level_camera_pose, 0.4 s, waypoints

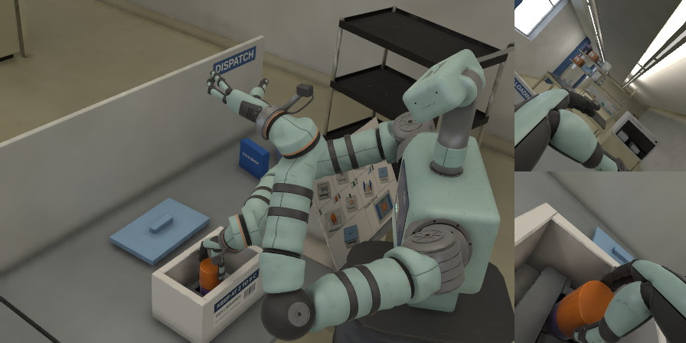R -31 1063 1207, -1 100 0, -62 0 78, 52, tips 12 6 105, 18 70 105, 3 71 105. L 5 529 1140, -10 -8 99, 99 9 11, 81, tips 13 10 103, 18 -89 104, 3 -89 105. Base. Camera 2036, 4 54 84, 100 -7 0
R492766552499600500438500578052t500500500i500500500m500500500 L501632535490492599599509511081t500500500i500500500m500500500 B500500500

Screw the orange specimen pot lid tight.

R492766552500600500438500578037t502527496i499481497m500489498
